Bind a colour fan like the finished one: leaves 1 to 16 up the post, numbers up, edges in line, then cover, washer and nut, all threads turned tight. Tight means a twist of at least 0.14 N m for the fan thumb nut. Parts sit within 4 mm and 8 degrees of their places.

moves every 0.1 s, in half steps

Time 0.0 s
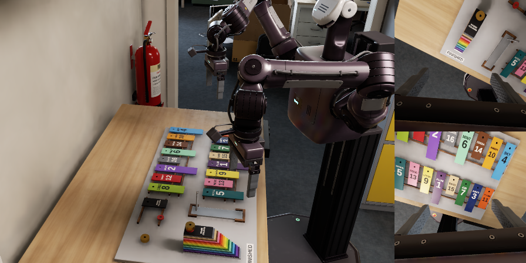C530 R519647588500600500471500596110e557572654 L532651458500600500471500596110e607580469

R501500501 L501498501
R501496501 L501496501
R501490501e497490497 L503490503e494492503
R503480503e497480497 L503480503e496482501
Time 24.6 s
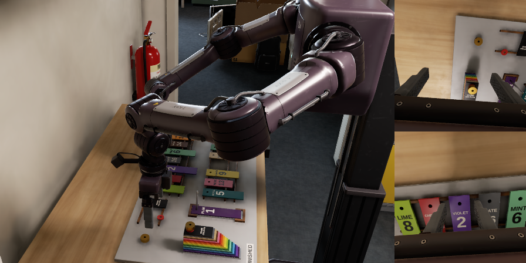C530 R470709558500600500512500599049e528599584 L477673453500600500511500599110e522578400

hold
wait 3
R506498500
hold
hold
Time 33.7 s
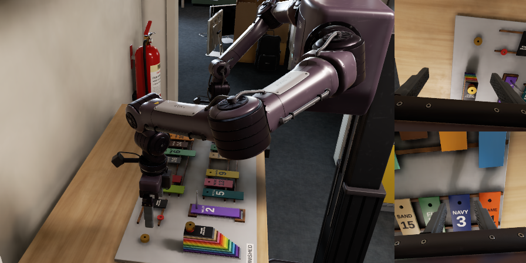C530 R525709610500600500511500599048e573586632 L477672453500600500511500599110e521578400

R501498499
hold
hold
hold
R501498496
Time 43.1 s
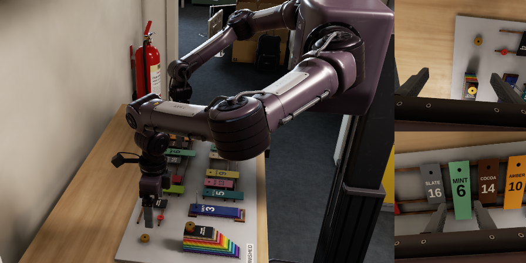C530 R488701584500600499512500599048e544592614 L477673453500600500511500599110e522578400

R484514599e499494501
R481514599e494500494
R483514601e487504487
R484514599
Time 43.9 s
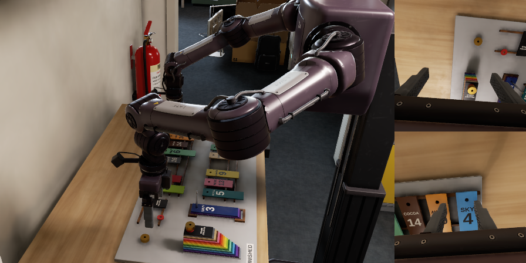C530 R479709628500600499511501599048e538596605 L477673453500600500511500599110e522578400

R496498530
R500494508
hold
hold
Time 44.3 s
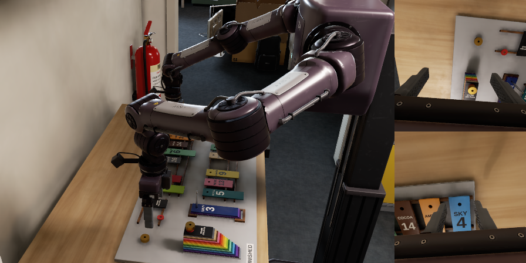C530 R478709630500600499511501599048e535599598 L477673453500600500511500599110e522578400

hold
hold
R510504496
R513512493e500508494
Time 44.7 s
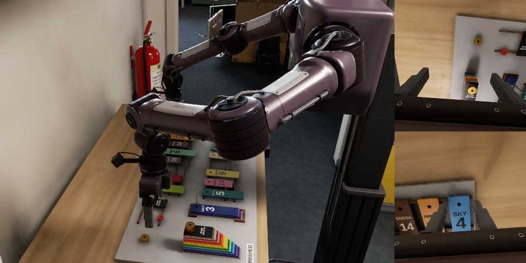C530 R479710630500600500512500599048e535600598 L477673453500600500511500599110e522578400

R511514494e498514484
R508512497e495520473
R504506496e497516477
R504502496e498506490
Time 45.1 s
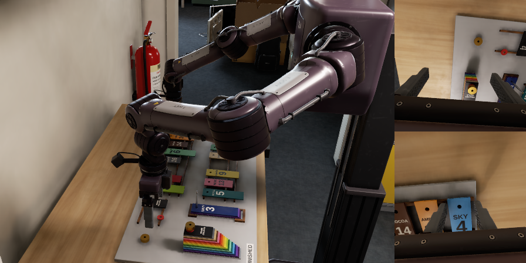C530 R479713630500600500512500599048e535603595 L477673453500600500511500599110e522578400

hold
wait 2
R507496499500500500486
hold
hold
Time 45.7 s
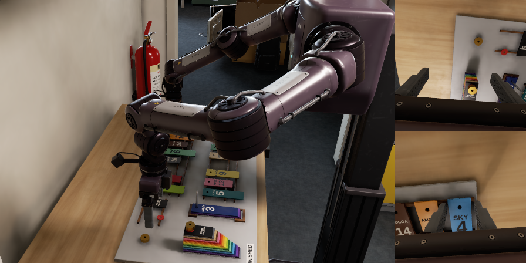C530 R479713630500600500512500599048e535603595 L477673453500600500511500599110e522578400

hold
hold
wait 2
R507496496500500500493
R508486497500500500504e502482524
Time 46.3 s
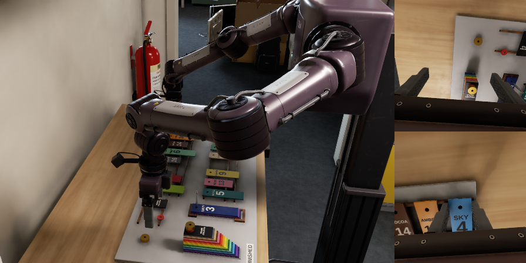C530 R479713630500600500512500599039e535602595 L477673453500600500511500599110e522578400

R508460494
R511446474
R518452436499500499500
R522464406497500497500
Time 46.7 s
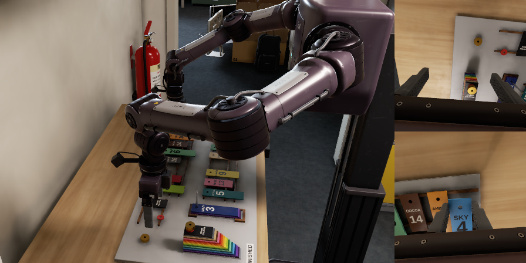C530 R481705624500600500512500599039e541591612 L477672454500600500511500599110e522578400

R520476394
R520484391496498499500
R523486391494498497500
R523486394496500496500e490500490
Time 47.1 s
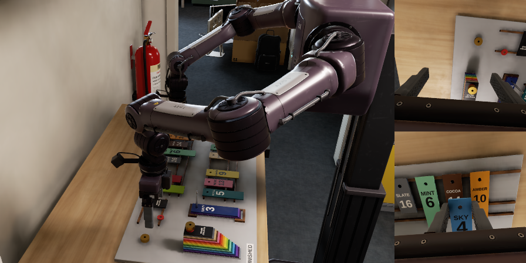C530 R485700600502600498511502599039e545589616 L477673453500600500511500599110e522578400

R523486394e481500485
R521486395497500497500
R521486395
R521486392496500499500
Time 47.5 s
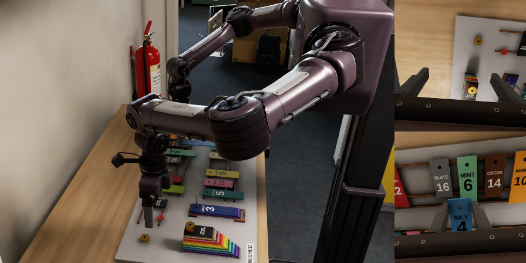C530 R489698580503600496512503599039e542590613 L477673453500600500511500599110e522578400

R521486395496500499500
R521486395497500497500e470510462
R523486396497500497500e467510457
R520484397497500497500e468512455
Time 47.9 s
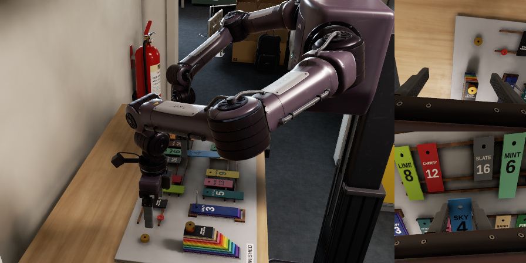C530 R494694553505600494512506599039e537592606 L477673453500600500511500599110e522578400

R523486396497500497500e468514449
R521486395496500499500
R521486395496500499500
R523486396497500497500
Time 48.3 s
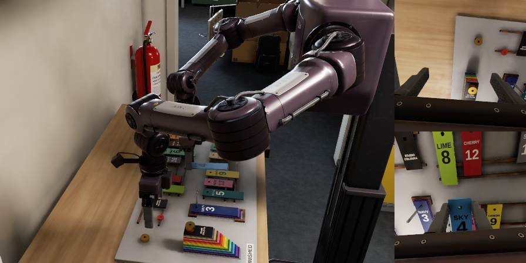C530 R499692530507599491512508599039e531596594 L477673453500600500511500599110e522578400

R523486396497500497500
R520490402e475508428
R520496411499500499500
R515504431496500499500
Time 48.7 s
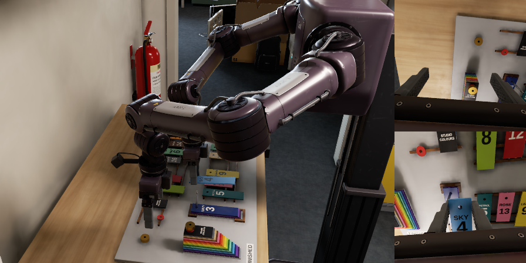C530 R504690508509599490512509599039e526598579 L477673453500600500511500599110e522578400

R511514457
R507516482
R504512496
R501506501
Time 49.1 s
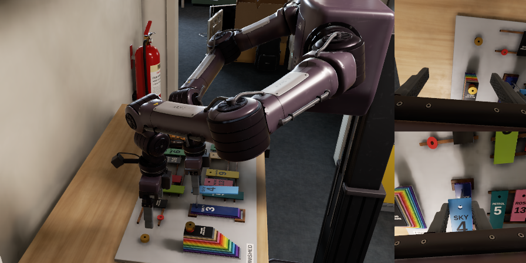C530 R505693501509599489512510599039e526601574 L477673453500600500511500599110e521578400

R501506501
R503506503
hold
hold
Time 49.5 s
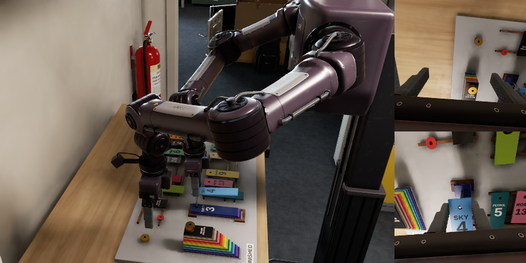C530 R505694501509599489513510599039e526601574 L477673453500600500511500599110e522578400

hold
R501510501500498500500
R501526501501498501500
R503540503507500504500
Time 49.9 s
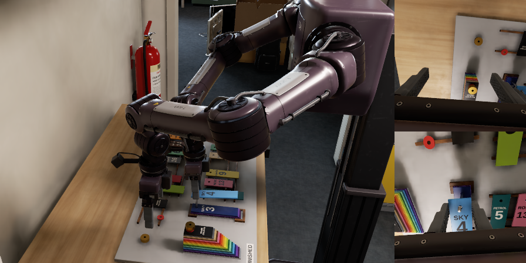C530 R505697501509599489512510599039e526602573 L477673453500600500511500599110e522578400

R503550500513500510500
R503554500514500511500
R503550500513500513500
R503530503e501506473
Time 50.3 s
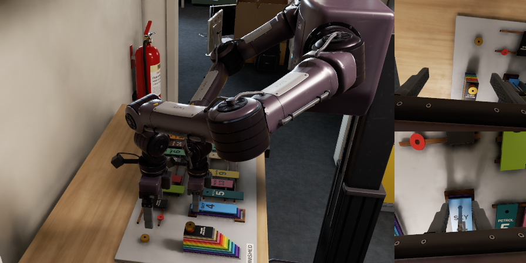C530 R505709501501600499511501599039e528607564 L477673453500600500511500599110e522578400

R503512503503500503510
R501502501500500500509
hold
hold
